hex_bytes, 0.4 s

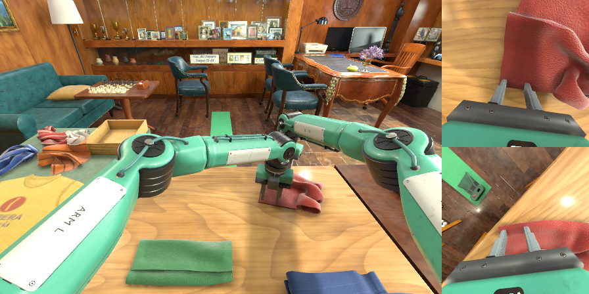R 257 523 668, 1 100 0, 81 -1 -59, 38. L 169 521 500, 0 100 1, 96 0 -28, 39. Base. Head 0 32. Camera 1325, 0 53 85, 100 0 0

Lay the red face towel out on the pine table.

7F77FC846800800800A778047FB84A800800800A5B800800800800800
